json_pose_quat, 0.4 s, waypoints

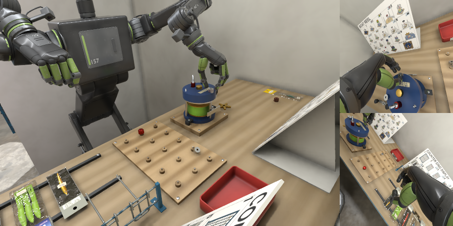R 384 -241 233, 0 0 -100, 91 42 0, 13, tips 18 27 106, 18 67 108, 6 43 74, -10 40 66, -22 39 60. L 540 159 158, 1 -1 -100, -87 -50 0, 20, tips 15 -29 124, 24 -64 125, 7 -64 125, -10 -41 65, -22 -39 59. Base. Camera 919 -343 408, -67 55 -49, 66 75 -7
{"right": {"position": [0.384, -0.241, 0.233], "rotation": [0.001, 0.539, 0.842, 0.002], "gripper": 0.013, "thumb": [0.018, 0.027, 0.106], "index": [0.018, 0.067, 0.108], "middle": [0.006, 0.043, 0.074], "ring": [-0.010, 0.040, 0.066], "little": [-0.022, 0.039, 0.060]}, "left": {"position": [0.540, 0.159, 0.158], "rotation": [0.003, 0.867, -0.499, 0.004], "gripper": 0.020, "thumb": [0.015, -0.029, 0.124], "index": [0.024, -0.064, 0.125], "middle": [0.007, -0.064, 0.125], "ring": [-0.010, -0.041, 0.065], "little": [-0.022, -0.039, 0.059]}, "base": [0.000, 0.000, 0.000]}

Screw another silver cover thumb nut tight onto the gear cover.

{"right": {"position": [0.384, -0.242, 0.233], "rotation": [0.000, 0.539, 0.842, 0.003], "gripper": 0.014, "thumb": [0.018, 0.026, 0.106], "index": [0.017, 0.068, 0.108], "middle": [0.006, 0.044, 0.074], "little": [-0.021, 0.039, 0.059]}, "left": {"position": [0.540, 0.157, 0.153], "rotation": [-0.001, 0.998, -0.060, 0.001], "ring": [-0.010, -0.041, 0.066], "little": [-0.021, -0.039, 0.059]}, "base": [0.000, 0.000, -0.001]}
